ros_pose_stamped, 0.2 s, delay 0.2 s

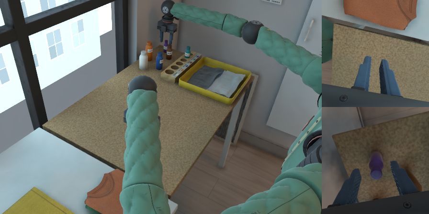R 1037 -537 853, 0 0 -100, -100 0 0, 52. L 617 344 952, 0 0 -100, 100 0 0, 16. Base. Camera 225 941 1661, 38 -69 -62, -85 -52 6
right_pose: {position: {x: 1.0367, y: -0.5374, z: 0.8533}, orientation: {x: -0.709, y: 0.706, z: -0.001, w: 0.000}}
right_gripper: {position: 0.0525}
left_pose: {position: {x: 0.6174, y: 0.3436, z: 0.9518}, orientation: {x: 0.705, y: 0.709, z: -0.002, w: 0.001}}
left_gripper: {position: 0.0163}
base: {forward: 0.0000, left: 0.0000, turn_left: 0.000}

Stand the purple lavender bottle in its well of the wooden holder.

right_pose: {position: {x: 1.0364, y: -0.5376, z: 0.8317}, orientation: {x: -0.708, y: 0.706, z: -0.001, w: 0.001}}
left_pose: {position: {x: 0.6176, y: 0.3440, z: 0.9516}, orientation: {x: 0.705, y: 0.709, z: -0.002, w: 0.001}}
